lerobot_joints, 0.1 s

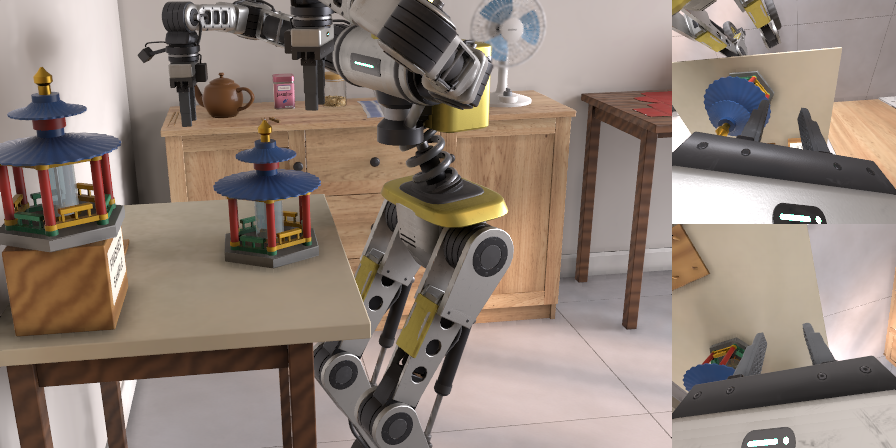R joints 119 71 -107 116 -77 95 -111, 372 -311 1016, 0 0 -100, -42 -91 0, 52. L joints 115 45 -75 126 124 -104 -129, 279 141 1114, 0 0 -100, 60 80 0, 42. Torso joints 389. Base. Camera 825 1357 1358, -41 -85 -33, -90 44 -2
{"right_j1.pos": 119.1, "right_j2.pos": 71.0, "right_j3.pos": -107.4, "right_j4.pos": 116.1, "right_j5.pos": -77.0, "right_j6.pos": 95.2, "right_j7.pos": -110.7, "right_grip.pos": 47, "left_j1.pos": 114.6, "left_j2.pos": 44.5, "left_j3.pos": -75.2, "left_j4.pos": 125.8, "left_j5.pos": 124.0, "left_j6.pos": -104.0, "left_j7.pos": -128.7, "left_grip.pos": 38, "t1.pos": 389.4, "forward.pos": 0.0, "left.pos": 0.0, "turn_left.pos": 0.0}

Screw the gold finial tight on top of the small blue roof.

{"done": true}
